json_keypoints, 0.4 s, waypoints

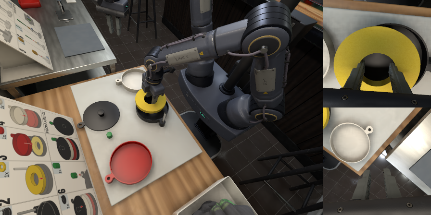R 448 -358 255, 0 0 -100, 72 -69 0, 22. L 395 -97 65, 0 0 -100, 0 100 0, 42. Base. Camera 641 274 631, -38 -44 -81, -86 49 13
{"right": {"points": [448.0, -358.1, 375.3, 432.6, -343.4, 255.3, 463.1, -372.6, 255.2]}, "left": {"points": [395.4, -97.0, 184.8, 394.7, -66.0, 64.8, 394.9, -128.0, 64.8]}, "base": [0.0, 0.0, 0.000]}

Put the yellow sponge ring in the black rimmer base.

{"right": {"points": [448.1, -358.2, 375.2, 432.7, -343.6, 255.2, 463.2, -372.8, 255.1]}, "left": {"points": [393.7, -79.0, 174.8, 393.6, -46.7, 54.9, 393.6, -111.2, 54.8]}, "base": [0.3, -0.1, 0.000]}
